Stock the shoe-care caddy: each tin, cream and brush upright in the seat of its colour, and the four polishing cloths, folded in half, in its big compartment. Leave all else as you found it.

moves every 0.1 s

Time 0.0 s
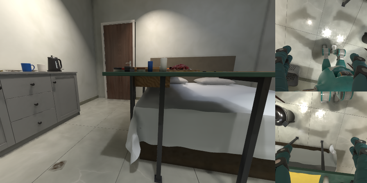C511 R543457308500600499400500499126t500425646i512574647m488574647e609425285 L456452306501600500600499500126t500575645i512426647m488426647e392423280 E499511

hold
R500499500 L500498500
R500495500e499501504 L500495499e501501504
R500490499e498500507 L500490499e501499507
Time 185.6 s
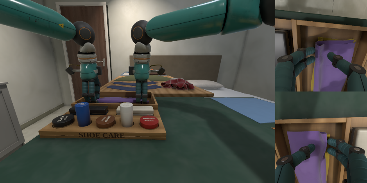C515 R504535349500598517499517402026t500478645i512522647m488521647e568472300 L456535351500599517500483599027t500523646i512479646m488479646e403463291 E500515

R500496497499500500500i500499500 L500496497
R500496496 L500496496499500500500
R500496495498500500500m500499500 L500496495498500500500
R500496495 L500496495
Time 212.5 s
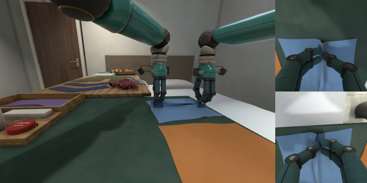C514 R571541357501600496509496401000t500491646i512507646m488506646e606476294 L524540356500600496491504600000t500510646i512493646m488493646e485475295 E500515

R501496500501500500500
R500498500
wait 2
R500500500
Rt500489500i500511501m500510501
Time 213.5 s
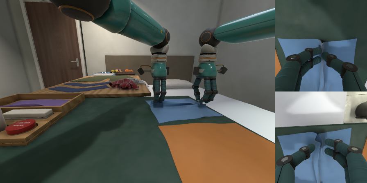C514 R571540357501600497509497400020t500478645i512516646m488515645e607475293 L524540356500600496491504600000t500510646i512493646m488493646e485475295 E500515

Ri500513501m500513501
Rm500510501
Ri500505500m500507500
hold
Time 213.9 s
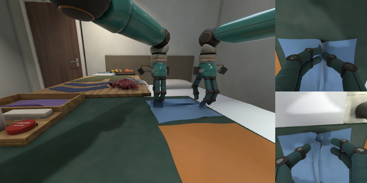C514 R572540357501600497509497400044t500468645i512530647m488529647e607475293 L524540356500600496491504600000t500510646i512493646m488493646e485475295 E500515

hold
hold
R499498500 L500497499
R498495501 L501493499
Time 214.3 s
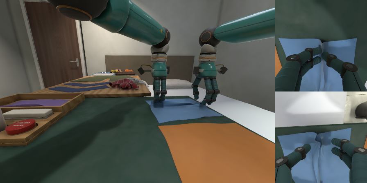C514 R571539357501600497509497400046t500468645i512531647m488531647e607475293 L524539356500600496491504600000t500510646i512493646m488493646e484475295 E500515

R497492501501500501500 L500490500
R497492501 L501489499
R497491501501500500500 L501488499
R496491502501500500500 L501488499
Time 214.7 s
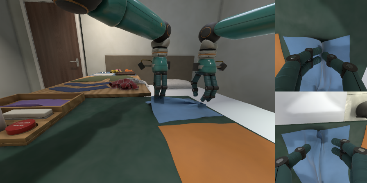C514 R570535357500600498509498400046t500468645i512531647m488531647e607474293 L524534356500600496491504600000t500510646i512493646m488493646e482472296 E500515

R496491502502500500500 L501489499
R497492501 L501489499
R498493501 L501491500
R498495501 L501494500
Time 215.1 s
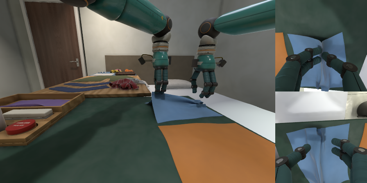C514 R569532358500600500509500400046t500468645i512531647m488531647e607472293 L525530356500600496491504600000t500510646i512493646m488493646e482470296 E500515

hold
L500499500
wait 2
Rt500503500
Rt500513500
hold
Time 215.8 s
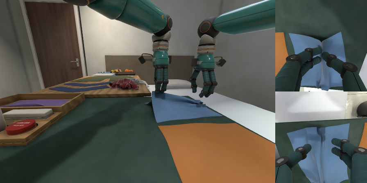C514 R569532358500600500509500400042t500472645i512531647m488531647e606472294 L525529355500600496491504600000t500510646i512493646m488493646e483469296 E500515

hold
hold
hold
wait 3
R498502501
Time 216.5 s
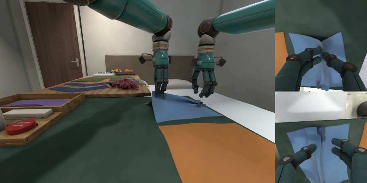C514 R569532358500600500509500400033t500481645i512531647m488531647e606472294 L525530355500600496491504600000t500510646i512493646m488493646e482470296 E500515

R496505502
R493508503499500500500
R492509504498500500500
R491510505498500500500
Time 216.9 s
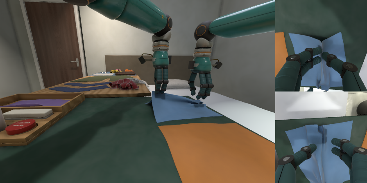C514 R566534359500600499509499400033t500481645i512531647m488531647e603474295 L525530355500600496491504600000t500510646i512493646m488493646e483470296 E500515

R492510504
R494509503499500500500
R498508502
R499508500
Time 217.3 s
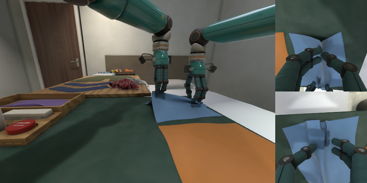C514 R563539361500600496509496401033t500481645i512531647m488531647e600476297 L525530355500600496491504600000t500510646i512493646m488493646e483470296 E500515

R500509500
R500509500
R500508500
R500507499
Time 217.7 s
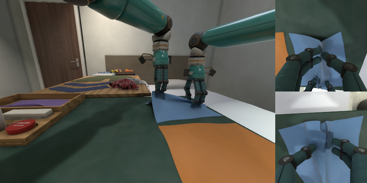C514 R563542361500600497509497400033t500481645i512531647m488531647e599478297 L525530355500600496491504600000t500510646i512493646m488493646e483470296 E500515

R500506499
R500504500
hold
hold
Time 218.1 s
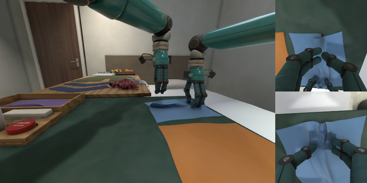C514 R563544360500600497509497400033t500481645i512531647m488531647e599479297 L525530355500600496491504600000t500509646i512493646m488493646e483470296 E500515

hold
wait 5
R500495500t500496500i500495500m500495500 L500499499t500505500i500494501m500494501
R501490499e502491500 Lt500513500i500485501m500485501
R501484499i500494500m500495500 L500498498t500513500m500485501
